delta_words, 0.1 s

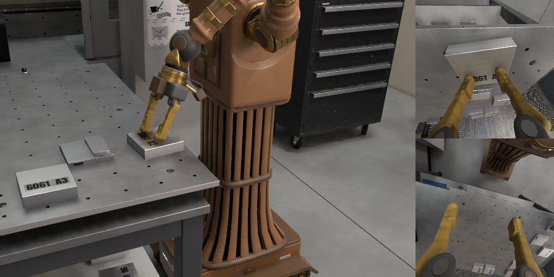R -247 219 1551, 0 100 0, 44 0 -90, 100. L -113 467 1025, -33 90 -29, 65 0 -76, 42. Camera 511, 1 43 90, 100 -3 0

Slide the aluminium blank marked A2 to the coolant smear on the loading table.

R right 0 tipaway 0 L down 11 away 1 tipaway 0
